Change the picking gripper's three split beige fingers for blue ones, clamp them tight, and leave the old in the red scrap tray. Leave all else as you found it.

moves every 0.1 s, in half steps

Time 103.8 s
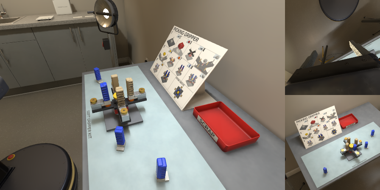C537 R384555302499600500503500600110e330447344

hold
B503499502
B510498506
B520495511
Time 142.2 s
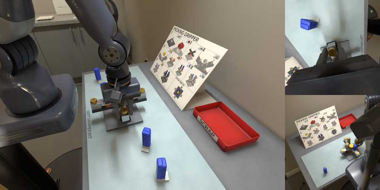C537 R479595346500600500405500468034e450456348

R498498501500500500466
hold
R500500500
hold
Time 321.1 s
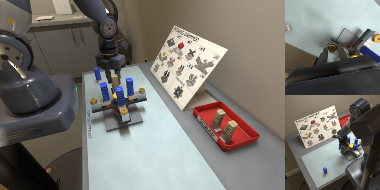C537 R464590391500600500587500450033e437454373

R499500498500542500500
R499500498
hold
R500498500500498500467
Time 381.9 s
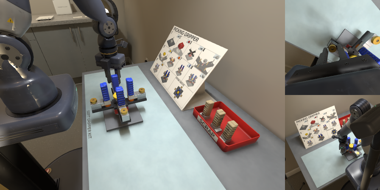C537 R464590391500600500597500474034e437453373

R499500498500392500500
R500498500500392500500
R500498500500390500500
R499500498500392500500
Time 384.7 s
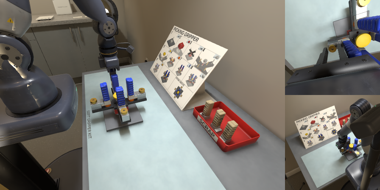C537 R464590391500600500534500406034e437453373

R499500498500500500467
hold
hold
R502498499
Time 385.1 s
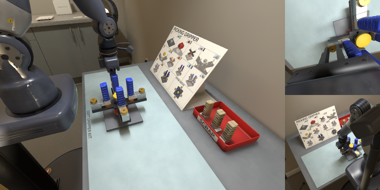C537 R464590391500600500534500406024e437453373

R502498499500508500500
R502498499500546500500
R502498499500588500500
R501498497500606500500
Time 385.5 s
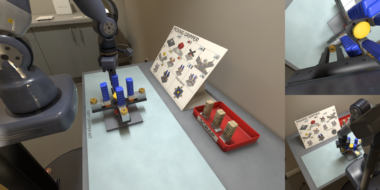C537 R464590392500600500491500400024e437453373

R501498497500610500500
R501498497500610500500
R501498497500608500500
R501498497500610500500
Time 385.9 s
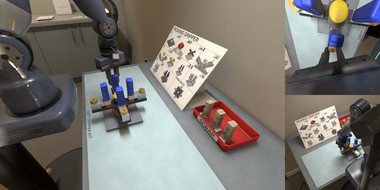C537 R464590392500600500421500439024e437453373

R501498497500610500500
R501498497500610500500
R501498497500610500500
R499498498500610500500
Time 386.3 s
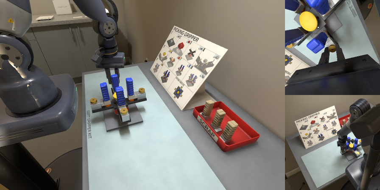C537 R464590392500600500401500516024e437453373

R499498498502612499500
R499498498502610499500
R499498498501608502500
R499498498501608502500
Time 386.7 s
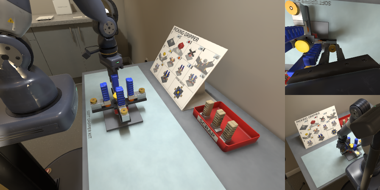C537 R464590392500600500437500578024e437453373

R499498498501608502500
R499498498503610501500
R499498498502610499500
R499498498502610499500
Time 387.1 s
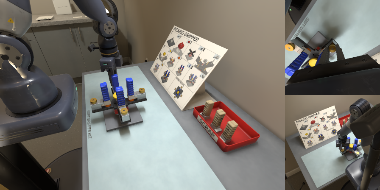C537 R464590391500600500524500597024e437453373

R499498498502610499500
R499498498502610499500
R499498498502610499500
R499498498502608499500
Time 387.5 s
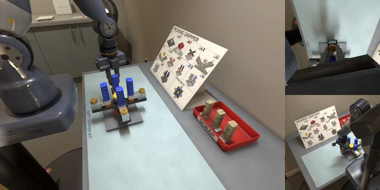C537 R464590391500600500588500548024e437453373

R499498498502608499500
R500498500502608499500
R500498500502608499500
R500498500502610499500
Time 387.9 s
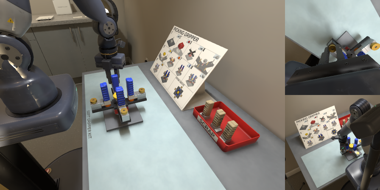C537 R464590391500600500595500468024e437453373

R500498500500602500500
R500498500500562500500
hold
R500498500502504499500
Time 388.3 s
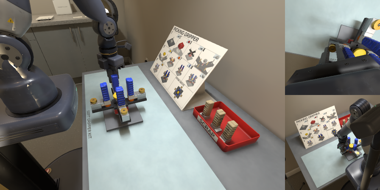C537 R464590391500600500576500435024e437453373

hold
hold
R500498500500500500510
hold
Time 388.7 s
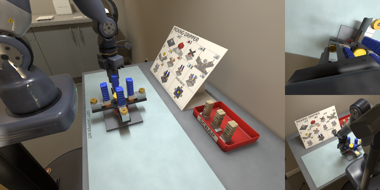C537 R464590392500600500576500435030e437453373

hold
hold
R499500498500492500500
R499500498500454500500
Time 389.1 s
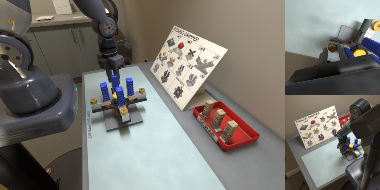C537 R464590392500600500580500440034e437453373

R499500498500414500500
R499500498500394500500
R499500498500392500500
R499498498500392500500
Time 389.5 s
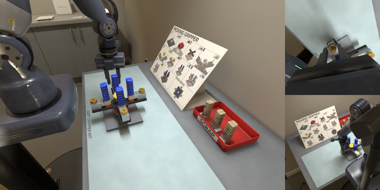C537 R464590392500600500599500514034e437453373

R499498498500392500500
R501500497500390500500
R501500497500392500500
R500500500500392500500
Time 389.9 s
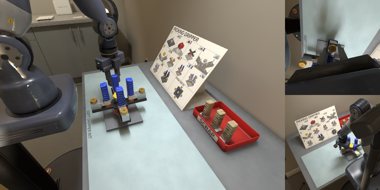C537 R464590391500600500557500582034e437453373

R500498500499390498500
R499498498499392498500
R499500498500390500500
R499500498500390500500
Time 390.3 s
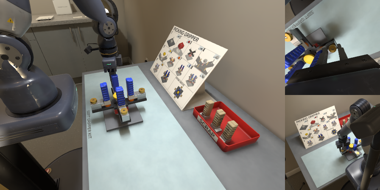C537 R464590392500600500479500598034e437453373

R499500498500390500500
R499498498500390500500
R499498498500392500500
R500500500499392498500
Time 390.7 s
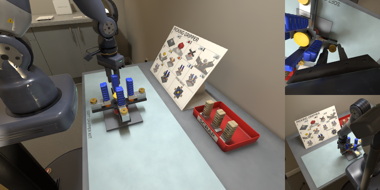C537 R464590391500600500414500551034e437453373

R499500498499392498500
R499500498500390500500
R499498498500392500500
R502500499499392498500
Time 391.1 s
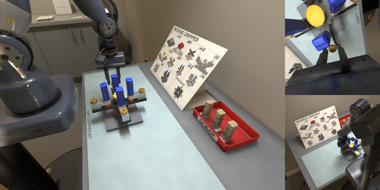C537 R464590391500600500404500471034e437453373

R499500498499392498500
R499500498500390500500
R499498498500390500500
R500498500499390498500
